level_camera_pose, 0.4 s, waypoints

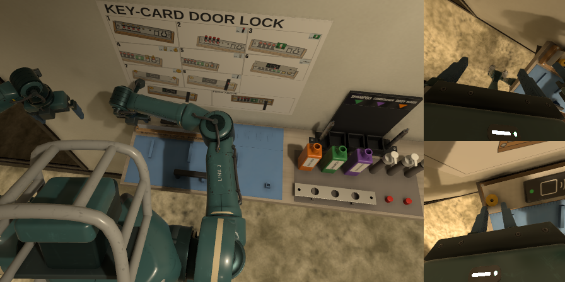R -249 961 559, 4 97 25, 99 -1 -12, 29. L -480 873 515, -1 100 9, 99 0 14, 110. Base. Camera 1034, 0 90 44, 100 0 0
R438740390504597525599499488029 L380718379499600509599500514110 B500500500

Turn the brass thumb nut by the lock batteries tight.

R438740399504597524599499488029
